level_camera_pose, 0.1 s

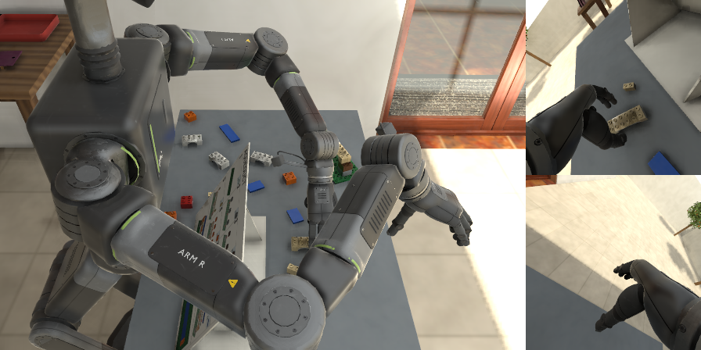R 302 642 533, 0 100 0, 100 0 2, 96, tips 15 -12 123, 21 106 124, 4 106 125, -13 107 122, -28 104 102. L 128 871 716, 0 100 1, -6 -1 100, 62, tips 15 -8 124, 24 -85 125, 6 -85 125, -10 -40 66, -21 -39 59. Base. Camera 1688, 0 69 73, 100 0 0
R576660383500600500600500502096t500500500i500500500m500500500r500500500l500500500 L532718429500600501494499600062t500500500i500500500m500500500r500500500l500500500 B500500500

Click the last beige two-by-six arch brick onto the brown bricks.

R575660383 L532720429500600500500500600062l500500499
